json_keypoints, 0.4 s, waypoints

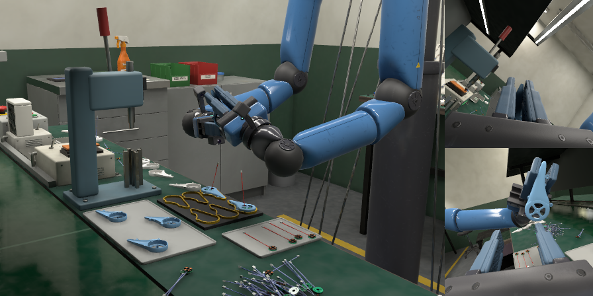R 389 61 189, -15 98 13, 99 16 -7, 52. L 440 101 269, 40 -80 44, -84 -14 52, 16. Base. Camera 740 1178 426, -28 -93 -24, -96 28 1
{"right": {"points": [406.3, -56.4, 173.2, 353.4, 55.7, 191.2, 424.3, 66.8, 186.5]}, "left": {"points": [391.7, 197.5, 215.9, 424.8, 98.7, 278.1, 455.0, 103.6, 259.6]}, "base": [0.0, 0.0, 0.000]}

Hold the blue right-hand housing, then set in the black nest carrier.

{"right": {"points": [424.7, -56.1, 174.9, 385.6, 57.4, 210.8, 454.6, 64.3, 191.9]}, "left": {"points": [391.5, 197.5, 215.9, 427.1, 99.1, 276.7, 452.3, 103.2, 261.2]}, "base": [0.2, 0.1, 0.000]}
